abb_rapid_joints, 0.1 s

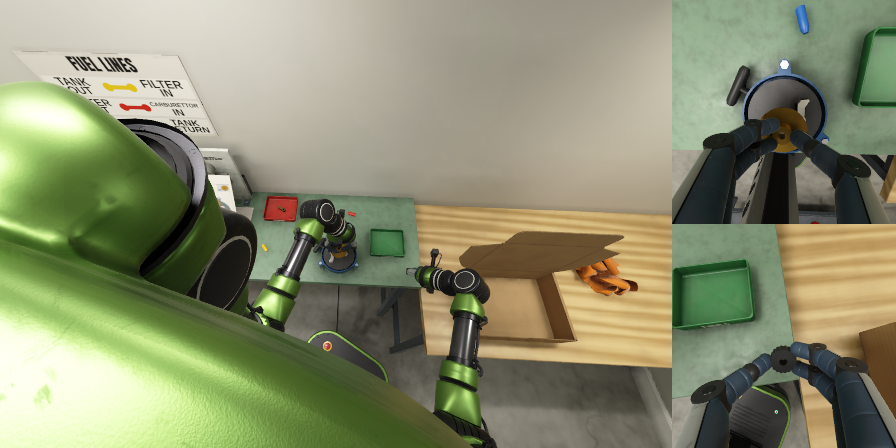R joints -12 -3 90 45 -77 57, 494 -44 74, 43 18 -88, 46 -89 4, 18, tips 0 -21 145, 12 15 146, -12 14 146. L joints 13 -13 107 37 -86 103, 401 230 98, -1 3 -100, 43 -90 -3, 11, tips 0 15 145, 12 -13 146, -12 -14 146. Torso joints 817. Base. Head 33 61. Camera 87 36 954, 40 26 -88, 55 -83 0
T_ROB_R: MoveAbsJ [-11.9,-3.2,89.9,44.7,-77.0,57.1], vmax, fine, tool0;
T_ROB_R: g_MoveTo 18.4;
T_ROB_R: Set_thumb [0.0,-20.7,145.0];
T_ROB_R: Set_index [11.5,15.4,146.1];
T_ROB_R: Set_middle [-11.5,14.2,146.1];
T_ROB_L: MoveAbsJ [12.7,-12.7,107.3,37.1,-85.6,102.9], vmax, fine, tool0;
T_ROB_L: g_MoveTo 11.4;
T_ROB_L: Set_thumb [0.0,15.0,144.5];
T_ROB_L: Set_index [11.5,-13.2,146.3];
T_ROB_L: Set_middle [-11.5,-13.8,146.0];
Set_torso [816.8];
Set_base [0.0,0.0,0.0];
Set_head [33.5,61.5];

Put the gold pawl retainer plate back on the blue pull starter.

T_ROB_R: g_MoveTo 3.4;
T_ROB_R: Set_thumb [0.0,-10.5,141.9];
T_ROB_R: Set_index [11.5,6.8,143.0];
T_ROB_R: Set_middle [-11.5,4.5,142.4];
T_ROB_L: MoveAbsJ [12.7,-12.7,107.1,37.1,-85.4,102.8], vmax, fine, tool0;
T_ROB_L: g_MoveTo 0.0;
T_ROB_L: Set_thumb [0.0,9.0,142.0];
T_ROB_L: Set_index [11.5,-8.0,144.8];
T_ROB_L: Set_middle [-11.5,-9.8,144.8];
Set_base [0.2,0.0,0.0];
